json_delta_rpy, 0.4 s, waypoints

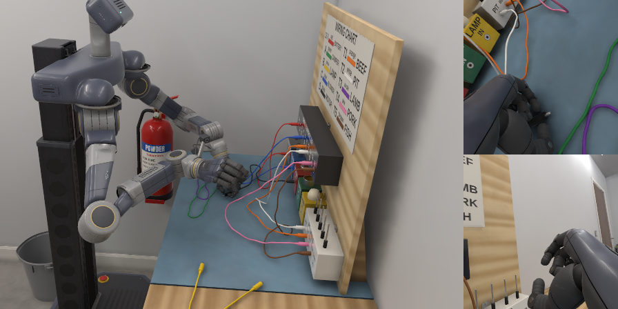R 519 -304 234, 93 -17 -32, 11 -71 69, 11, tips 17 29 106, 17 66 108, 6 44 74, -10 40 66, -21 40 59. L 461 4 1, 0 0 -100, -71 70 0, 10, tips 17 -29 106, 18 -65 108, 6 -43 75, -10 -41 66, -21 -39 60. Base. Camera 465 -1362 786, 0 91 -41, 100 3 7

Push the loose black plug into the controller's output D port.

{"right": {"position": {"x": -0.1, "y": 0.1, "z": 0.1}, "grip": 0.11, "index": {"index_x": -0.2, "index_y": 0.0, "index_z": -0.1}, "middle": {"middle_x": -0.3, "middle_y": 0.2, "middle_z": 0.1}, "ring": {"ring_x": 0.0, "ring_y": 0.0, "ring_z": 0.1}, "little": {"little_x": 0.2, "little_y": 0.0, "little_z": 0.1}}, "left": {"position": {"x": 0.3, "y": -0.1, "z": -5.6}, "grip": 0.07, "thumb": {"thumb_x": 0.0, "thumb_y": -3.0, "thumb_z": 0.0}, "index": {"index_x": 0.1, "index_y": 3.2, "index_z": -0.4}, "middle": {"middle_x": -0.1, "middle_y": -0.9, "middle_z": -0.2}, "ring": {"ring_x": 0.0, "ring_y": -0.1, "ring_z": -0.2}, "little": {"little_x": 0.2, "little_y": -0.1, "little_z": 0.0}}, "base": {"forward": 0.1, "left": 0.0, "turn_left": 0.0}}
